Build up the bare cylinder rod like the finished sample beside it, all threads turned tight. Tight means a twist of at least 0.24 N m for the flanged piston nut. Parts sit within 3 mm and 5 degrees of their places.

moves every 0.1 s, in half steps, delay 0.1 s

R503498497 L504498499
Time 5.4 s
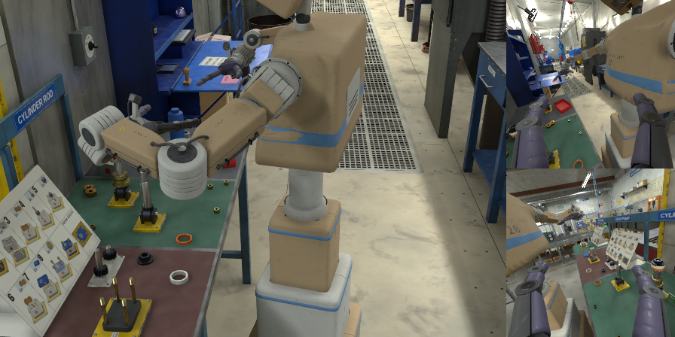C527 R466661713465507406410526535126t500426646i500574647e544631754 L444637576552507585585506447126t500575646i500426647e462630491

B495499500
B482496500
R507496499 B469493500
B465492501
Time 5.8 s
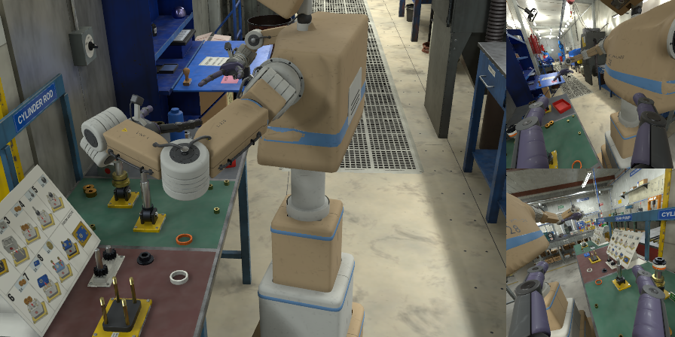C527 R471661712466507406410527535126t500426646i500574647e551631753 L449637575552507585585505447126t500575646i500426647e470630490

L517494501 B472494501
B485497500
B495497501
B499494505
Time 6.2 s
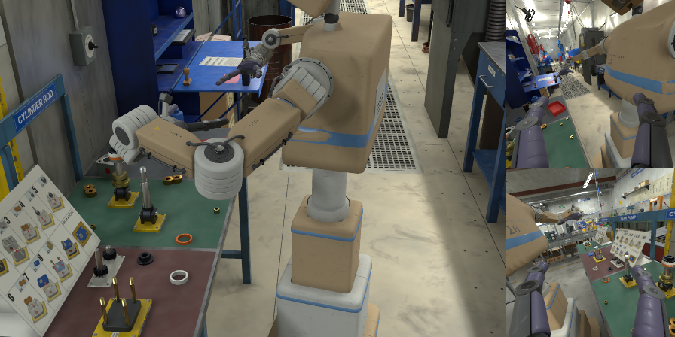C527 R482661711465507406410526535126t500426646i500574647e557631752 L461636574552507585585506448126t500575646i500426647e477630490

B498489509
B496484512
B493479515
B492475519
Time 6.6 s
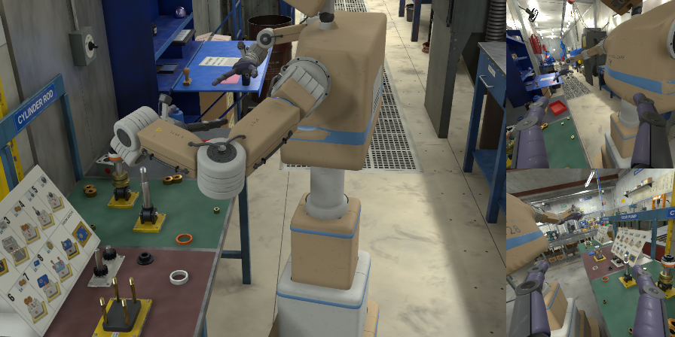C527 R480661714469507405409526532126t500426646i500574647e557631758 L463637576549507587587506450126t500575646i500426647e485630493

B491472522
B490467526
B489464528
B488460531
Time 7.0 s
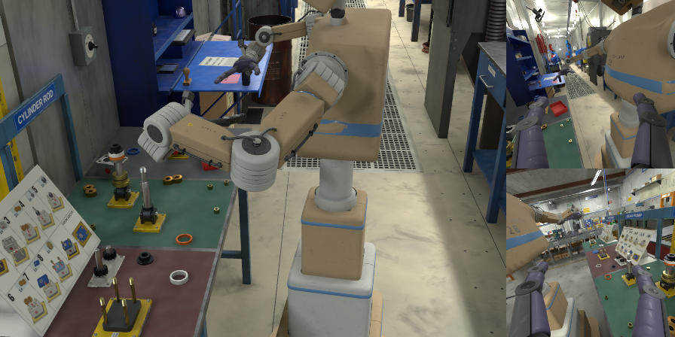C527 R481661721476507403407526525126t500426646i500574647e554631770 L474637582543507590590505457126t500575646i500426647e501630500

B487456534
B486453536
B485449538
B484446541
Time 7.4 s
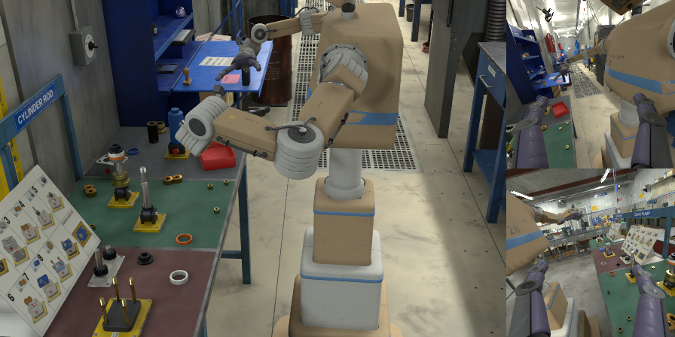C527 R481661730486507401405526516126t500426646i500574647e549631786 L489637591533507594594506466126t500575646i500426647e524630513

B484445543
B483442545
B483440546
B482439546
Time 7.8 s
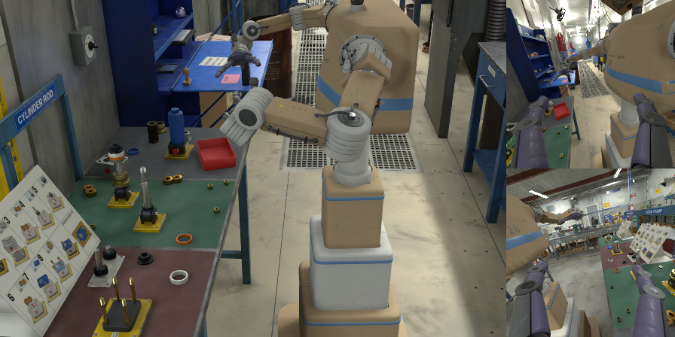C527 R481661742498507400404526503126t500426646i500574647e541631806 L506637605521507598598506479126t500575646i500426647e551630532

B482437548
B482436549
B482434550
B481434550
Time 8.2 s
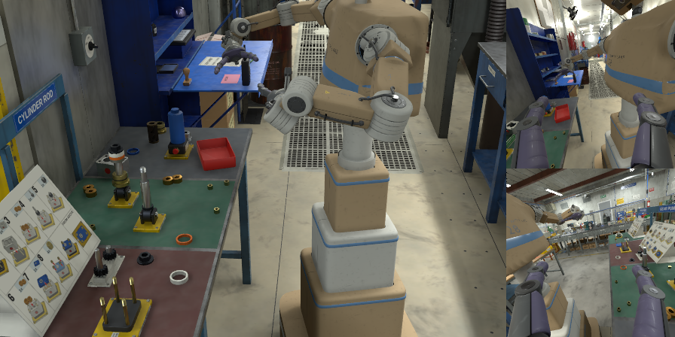C527 R478661755512507401404526490126t500426646i500574647e529631826 L522637623507507599600506492126t500575646i500426647e577630556

B481433551
B482437549
B482437548
B482437548
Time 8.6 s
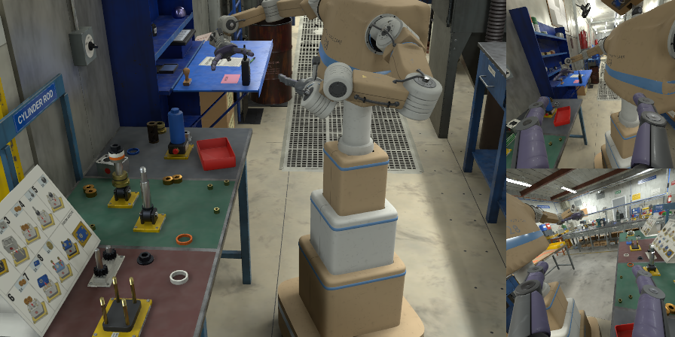C527 R474661766525507403406526478126t500426646i500574647e517631841 L534637641495507600600506505126t500575646i500426647e595630577

B482438547
B483439547
B483441545
B484445542
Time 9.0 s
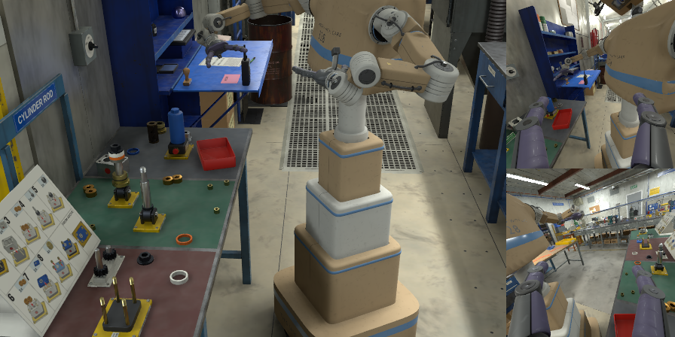C527 R468661778539507408410526464126t500426646i500574647e497631861 L546637663480507598598506520126t500575646i500426647e617630614

B484447541
B485449539
B486452537
B487456533
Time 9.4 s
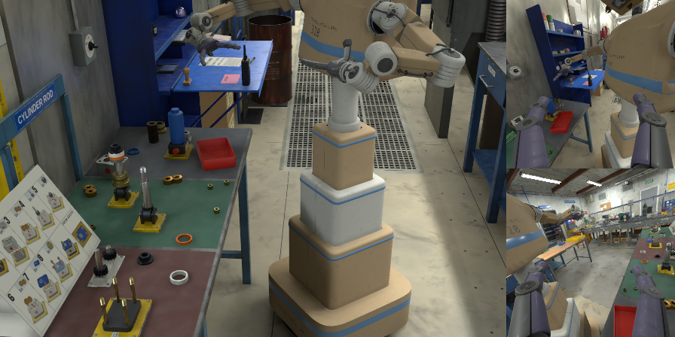C527 R462661787549507413415526454126t500426646i500574647e482631872 L553637681469507595595506531126t500575646i500426647e629630640

B488459531
B489463529
B490468525
B491471522
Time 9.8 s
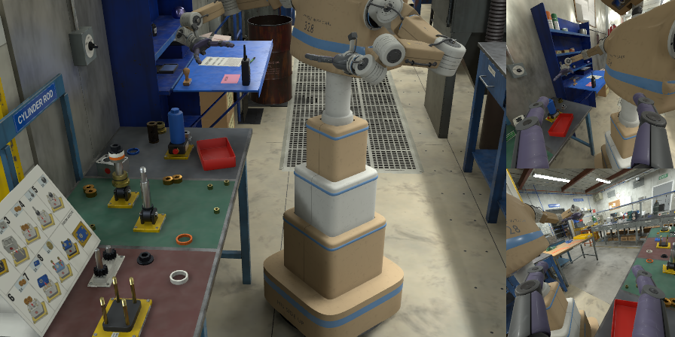C527 R457661792556507417419526447126t500426646i500574647e469631879 L556637695461507592592505539126t500575646i500426647e636630661

B492476518
R504496499 B494480516
B495484513
B497489508
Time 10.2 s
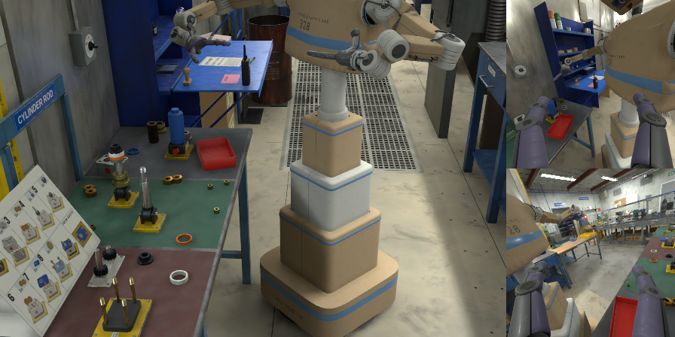C527 R454661795560507420422526444126t500426646i500574647e464631882 L557637702457507590590506542126t500575646i500426647e638630670

B498493505
hold
hold
hold
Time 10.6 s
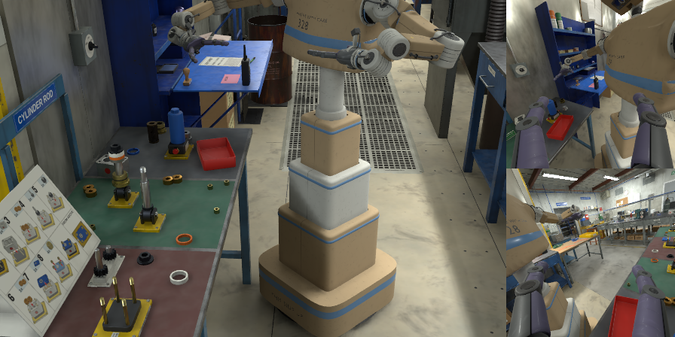C527 R453661796561507421422526443126t500426646i500574647e461631883 L558637704456507590590506544126t500575646i500426647e639630674

hold
R503498500500500503500
R503502500497500508500
R503506497495500515500
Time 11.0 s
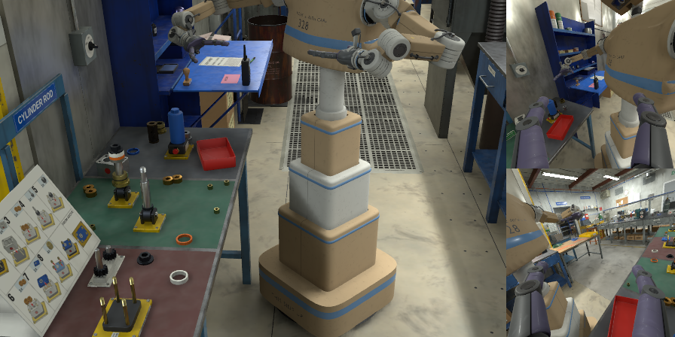C527 R454661796560508421422524443126t500426646i500574647e461631883 L558637704456507590590506544126t500575646i500426647e639630674

R502512496495500524500
R502516493492498532500
R500520492490498539500
R499524490488496546500e493498490
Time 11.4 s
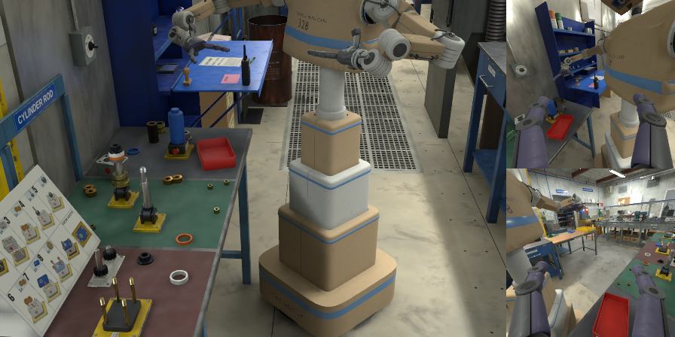C527 R453665794559515421419503441126t500426646i500574647e461630883 L558637704456507590590506544126t500575646i500426647e639630674

R499528493487494553500e492498491
R497532491486490562500e493496490
R496534493486486567500
R495538494486482573500
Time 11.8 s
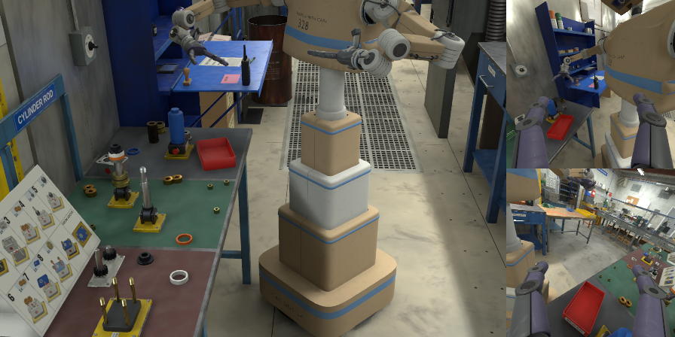C527 R452672792555528421427470438126t500426646i500574647e460630882 L558637704456507590590506544126t500575646i500426647e639630674

R492540497486478579500
R487542501487472583500
R486542505487466586500
R483542508488460587500
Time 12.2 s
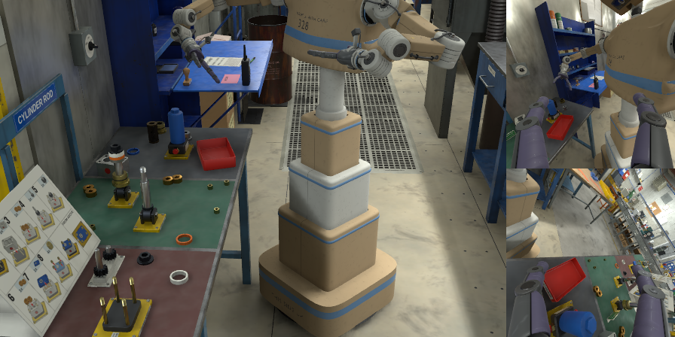C527 R449682792545551427475428435126t500426646i500574647e459626881 L558637704456507590590506544126t500575646i500426647e639630674

R478542512491452590500
R475540517494446593500
R472538520497440593500
R468534524499436591500
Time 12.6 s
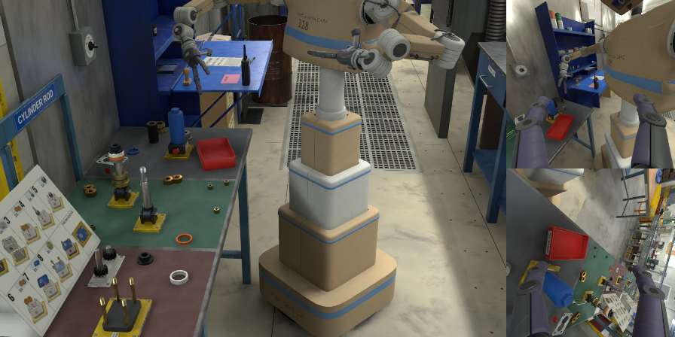C527 R443692795531571437546431445126t500426646i500574647e458623880 L558637704456507590590506544126t500575646i500426647e639630674

R465530527504430589500
R461526531510424587500
R459520535515422584500
R458514537518420579500
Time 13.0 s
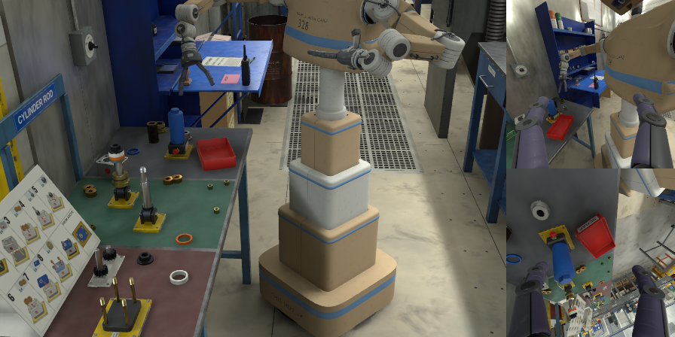C527 R435698800514585449593471477126t500426646i500574647e457621879 L558637704456507590590506544126t500575646i500426647e639630674

R458508537523418574500
R453502538526416572500
R455498539530418565500
R456492538533422559500
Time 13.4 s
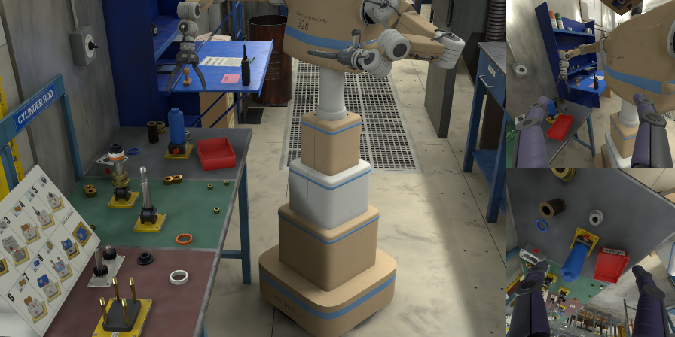C527 R424700809489593466588525541126t500426646i500574647e457617878 L558637704456507590590506544126t500575646i500426647e639630674

R459488535536426554500
R459484535538428550500e497482491
R462482533539432545500e499478493
R466480528537440540500
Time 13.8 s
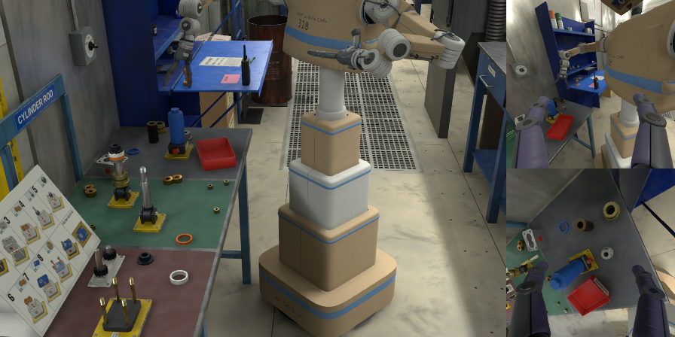C527 R415698815471593477550535580126t500426646i500574647e457615878 L558637704456507590590506544126t500575646i500426647e639630674

R469480529538446535500
R474478524536452530500
R477478522532456525500
R479480519528464521500
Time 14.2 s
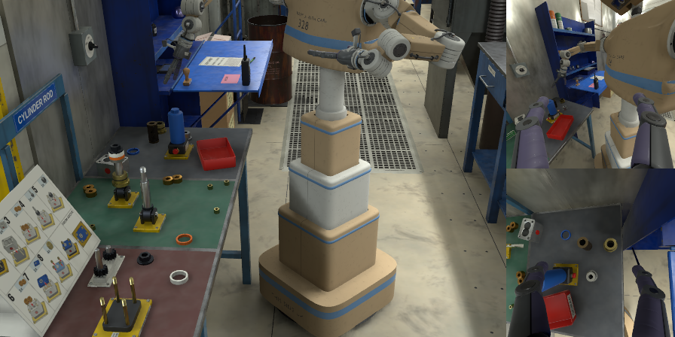C527 R408693821454588487504517599126t500426646i500574647e457612878 L558637704456507590590506544126t500575646i500426647e639630674

R485484516525472518500
R490486512521478514500
R491488508514484509500
R496492504508490506500
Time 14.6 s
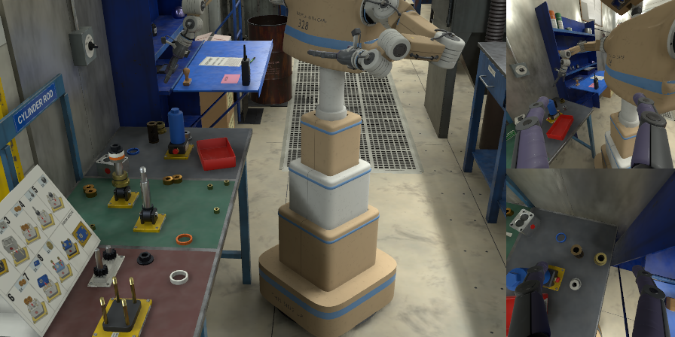C527 R404691823447585491486502599126t500426646i500574647e457611878 L558637704456507590590506544126t500575646i500426647e639630674

hold
hold
R503498503
hold
R498506504t500509500i500491500
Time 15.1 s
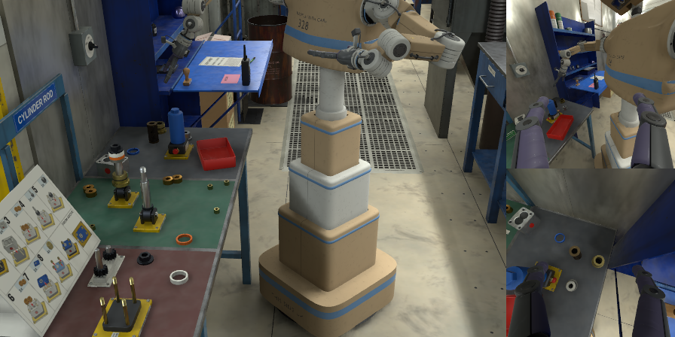C527 R404691824446584492484500599126t500426646i500574647e457612878 L558637704456507590590506544126t500575646i500426647e639630674

R491528508t500512500i500488500
R484556512t500511500i500489500
R477582516t500508499i500490499
R471596519t500506500i500489500e491536476
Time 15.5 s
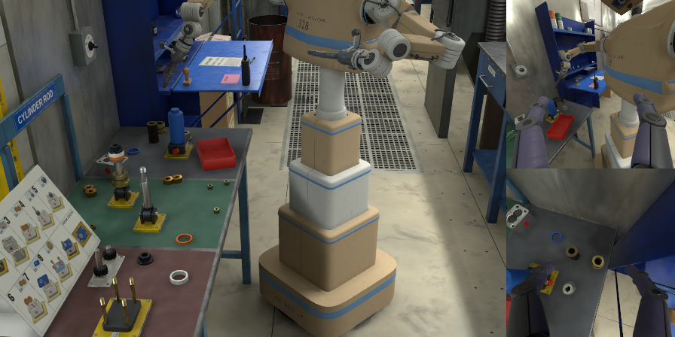C527 R401699825447584492485500599107t500438646i500561647e456614877 L558637704456507590590506544126t500575646i500426647e639630674

R468602521t500505500i500489500
R468600521t500506500i500488500
R469604523t500507500i500489500
R472592520t500508500i500490500
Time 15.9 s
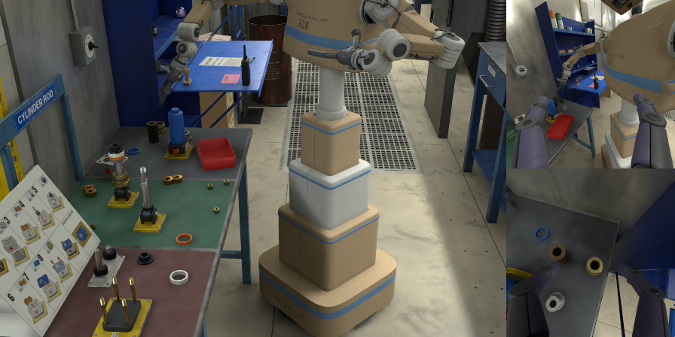C527 R393723829447584492485500599082t500447646i500546647e454626870 L558637704456507590590506544126t500575646i500426647e639630674

R481566515t500508500i500495500
R490544510t500508500i500497500
R494524505t500508500i500498500
R497512506t500502500i500489499
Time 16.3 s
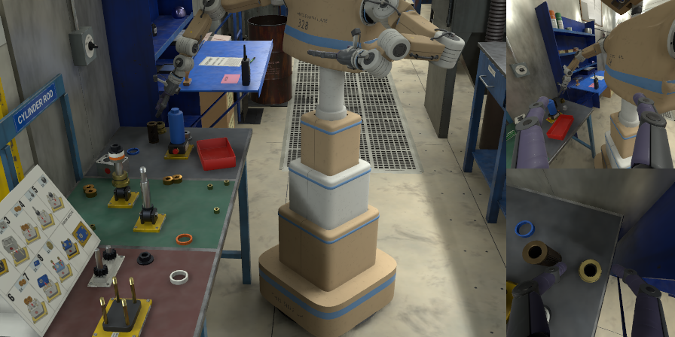C527 R390734831447584492485500599067t500457646i500540647e455633865 L558637704456507590590506544126t500575646i500426647e639630674

R500504503t500501500i500499500
Rt500502500
R501498501
hold
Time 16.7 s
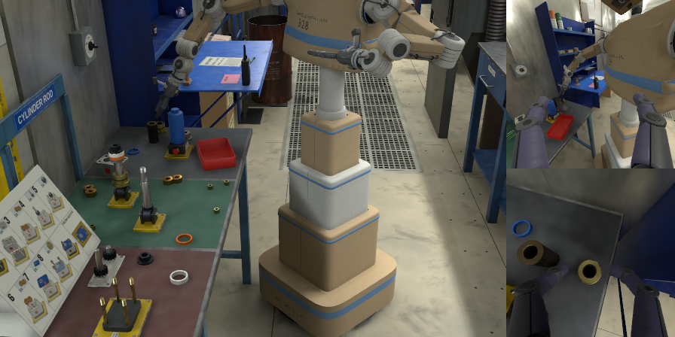C527 R390735831446584491484500599063t500460646i500539647e455634864 L558637704456507590590506544126t500575646i500426647e639630674

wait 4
R503494503
hold
hold
hold
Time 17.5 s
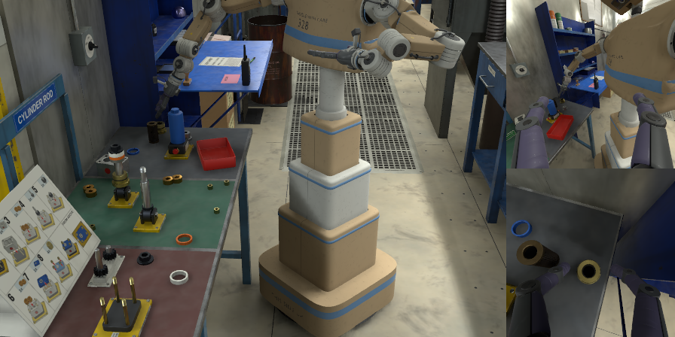C527 R390735832446584492484500599063t500460646i500539647e455633865 L558637704456507590590506544126t500575646i500426647e639630674

R504522499
R507548499
R506558500
R506550500499500499500t500506500i500494500
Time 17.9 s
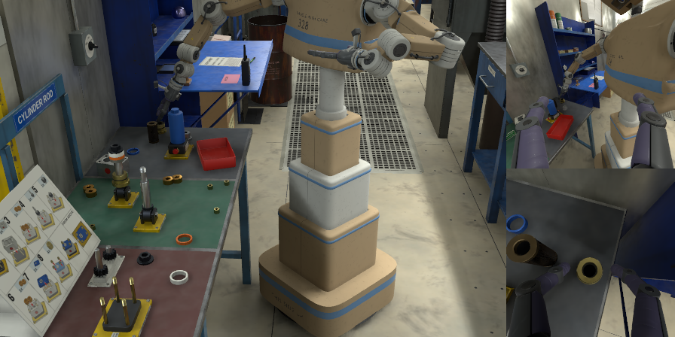C527 R390741831447584492484500599063t500460646i500539647e455637862 L558637704456507590590506544126t500575646i500426647e639630674

R503536500t500512500i500488500
R503520500t500512500i500488500
R503508500t500504499i500494499
Rt500514496i500479494
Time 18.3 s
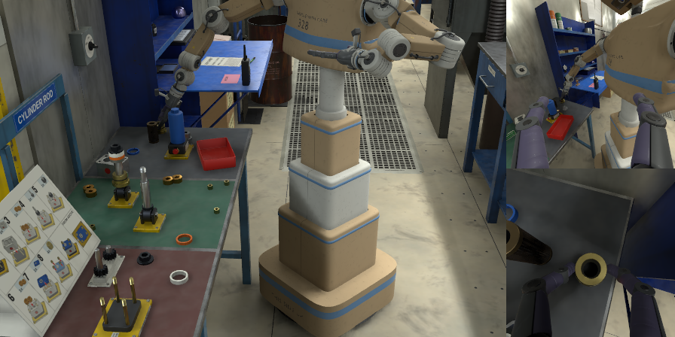C527 R391748831447584491484501599046t500469646i500532647e457645857 L558637704456507590590506544126t500575646i500426647e639630674

Rt500526490i500462484
Rt500533486i500453476
R501492501i500454477
R501474501t500533486i500453476
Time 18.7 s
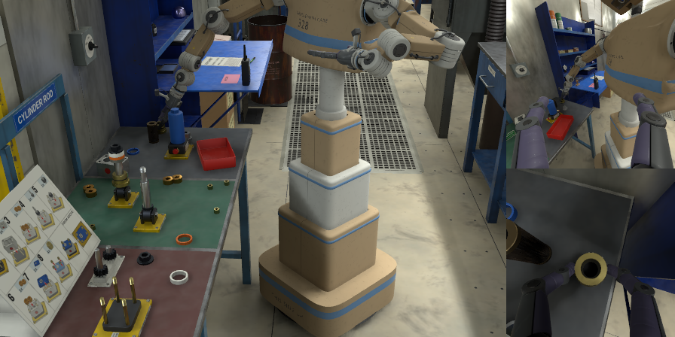C527 R391749831447585491484501599042t500471645i500530646e457645857 L558637704456507590590506544126t500575646i500426647e639630674

R503448500
R509422492501498501500
R516408482500496500500
R519400474500494500500
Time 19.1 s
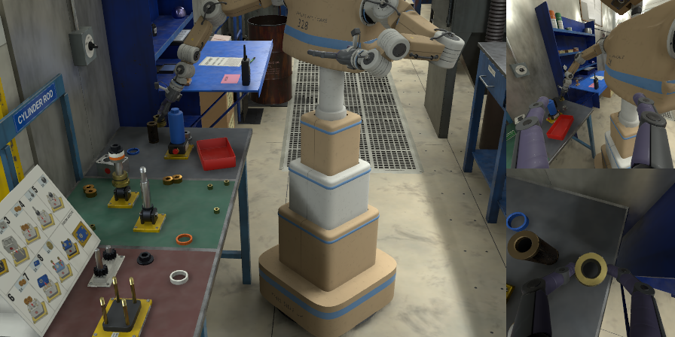C527 R392736829447584491483500599042t500471645i500530646e455634864 L558637704456507590590506544126t500575646i500426647e639630674

R522398471500494500500
R522398468500494500500
R524398467500494500500e498444515
R522400468500494500500
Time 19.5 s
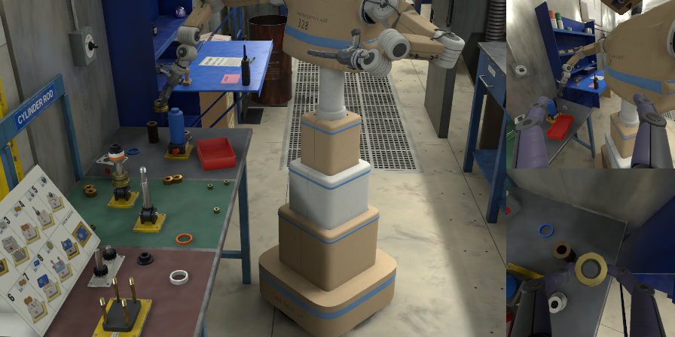C527 R397716823447584488479500598042t500471645i500530646e454622871 L558637704456507590590506544126t500575646i500426647e639630674

R524400470501494499500
R524402467501492499500
R524406470500494500500
R519420474500496500500
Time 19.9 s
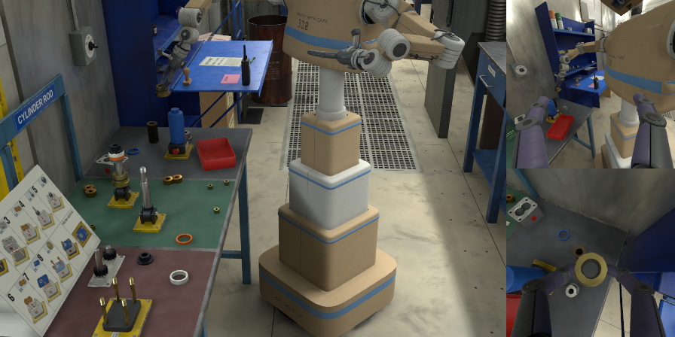C527 R401697817448584486474500597042t500471645i500530646e455613873 L558637704456507590590506543126t500575646i500426647e639630674

R515438481500496500500
R509466489
hold
hold
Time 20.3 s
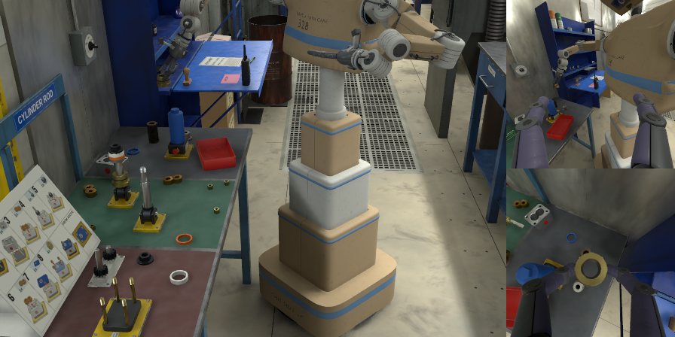C527 R403689814448584485472500596042t500471645i500530646e455610873 L558637704456507590590506544126t500575646i500426647e639630674

hold
hold
hold
B501501502
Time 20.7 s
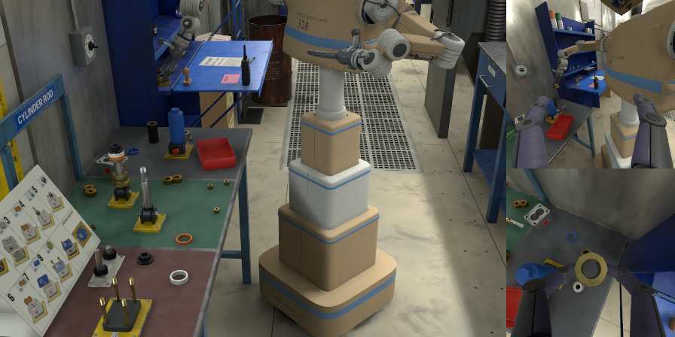C527 R403690814448584485472500596042t500471645i500530646e455610873 L558637704456507590590506544126t500575646i500426647e639630674

B506504508
R503494500 B513509517
B520515527
B525521535
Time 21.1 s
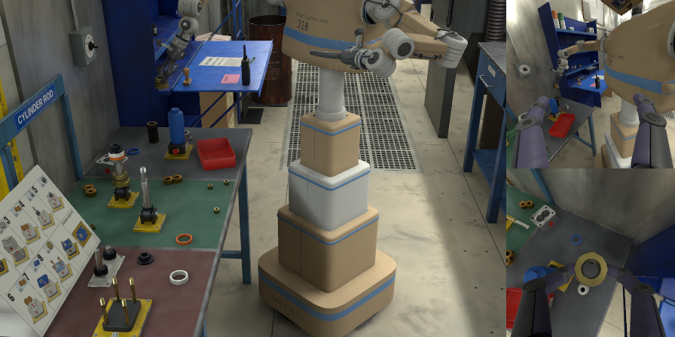C527 R401690802449584483468500595042t500471645i500530646e450610862 L560637699452507588588506547126t500575646i500426647e643630672

R504494496501500501500 B531526543
B536530549
B540532554
B541534556
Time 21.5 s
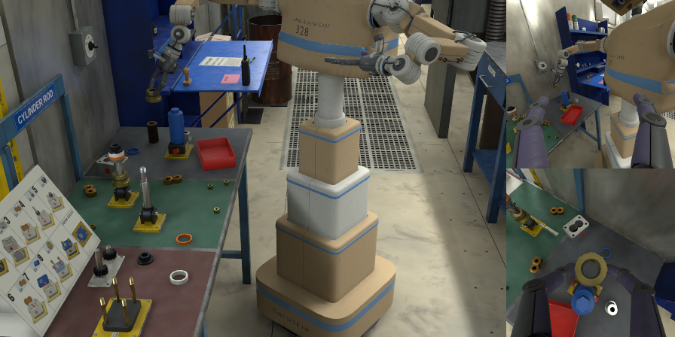C527 R399690766451584477457499590042t500471645i500530646e442610837 L569637682442507581582505557126t500575646i500426647e652630666

B543536559
B544537561
B542535559
B541535558
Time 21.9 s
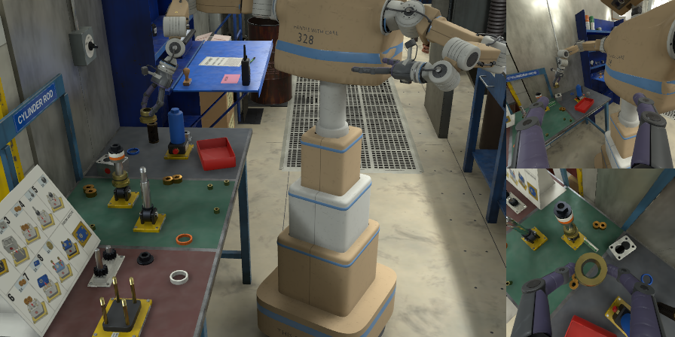C527 R404690708456584469441499581042t500471645i500530646e433610781 L587637658428507569569505572126t500575646i500426647e674630658

B538532553
B535529548
B530524541
B525520533
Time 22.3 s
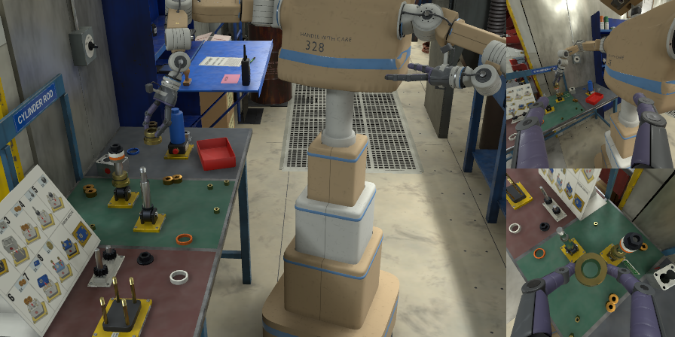C527 R416690667461584463430499572042t500471645i500529646e433610744 L604637643419507558559506581126t500575646i500426647e690630656

B518514524
B511509516
hold
hold
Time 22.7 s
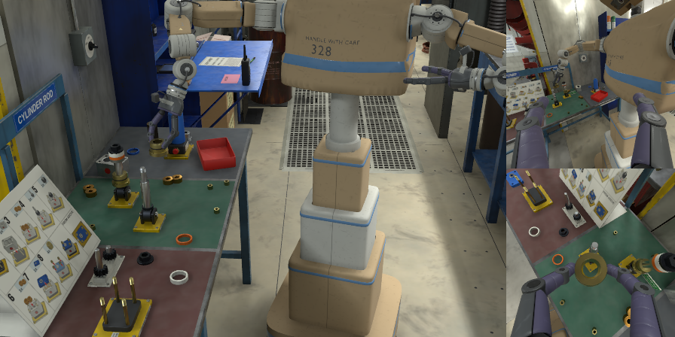C527 R421690653463584461427499568042t500471645i500529646e435610731 L610637638416507554555506584126t500575646i500426647e695630655

hold
hold
hold
hold
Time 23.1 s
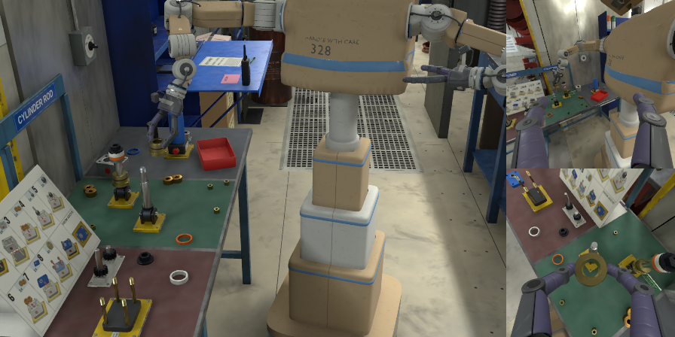C527 R420690654463584461427499568042t500471645i500529646e435610730 L610637639416507554555505583126t500575646i500426647e695630655

hold
hold
hold
hold
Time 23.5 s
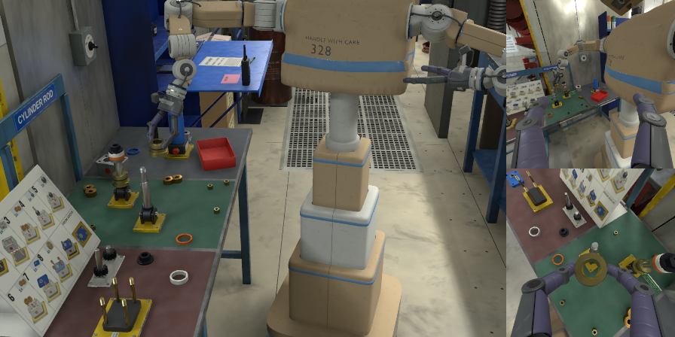C527 R421690654463584461427499568042t500471645i500530646e435610731 L610637639416507554555506583126t500575646i500426647e695630655

hold
hold
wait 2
R483500491
R464506476
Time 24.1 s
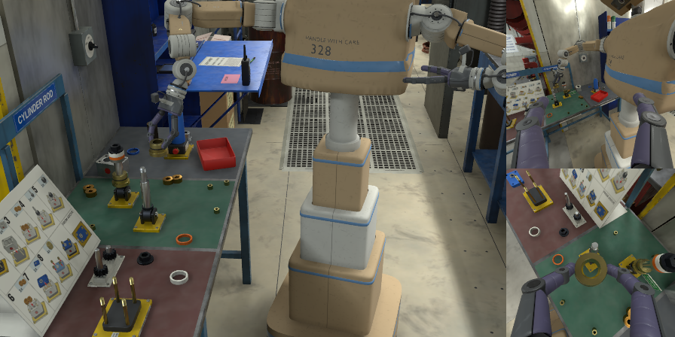C527 R419690653463584461427499568042t500471645i500529646e435610730 L610637639416507554555506583126t500575646i500426647e695630655

R450512464
R449514463
R461518473
R476520486
